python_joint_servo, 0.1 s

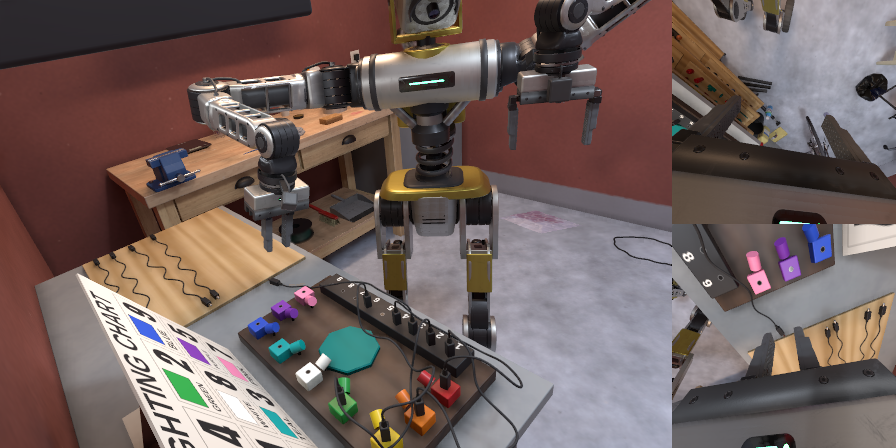R joints 101 55 -106 111 -95 91 8, 419 -284 144, 2 -23 -97, 73 -66 17, 28. L joints -12 127 34 140 -53 73 -120, 262 219 260, 0 0 -100, 0 100 0, 110. Torso joints 465. Base. Camera 1038 44 524, -84 -27 -47, -23 96 -15
right.servo_j([1.767, 0.968, -1.854, 1.935, -1.659, 1.594, 0.132])
right.gripper.move(0.028)
left.servo_j([-0.216, 2.225, 0.592, 2.441, -0.921, 1.276, -2.101])
left.gripper.move(0.110)
torso.move(0.465)
base.move(0.000, 0.000, 0.000)

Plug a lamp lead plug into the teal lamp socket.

right.servo_j([1.735, 1.081, -1.875, 1.888, -1.640, 1.587, -0.221])
